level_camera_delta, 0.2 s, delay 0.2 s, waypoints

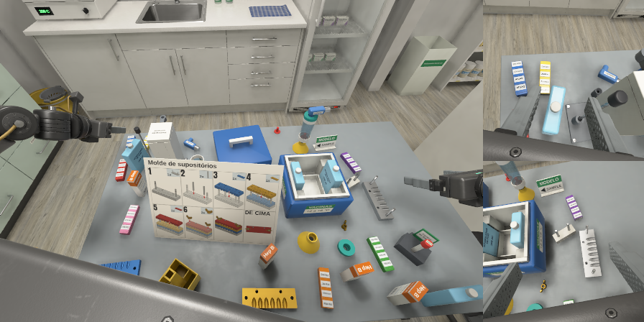R 484 465 308, -10 74 66, 99 0 16, 104. L -444 526 554, 18 71 68, 97 0 -26, 53. Base. Head 13 52. Camera 772, 0 79 62, 100 0 0

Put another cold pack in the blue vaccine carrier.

R500499501 L499561500500500500500 B500500500 E499500
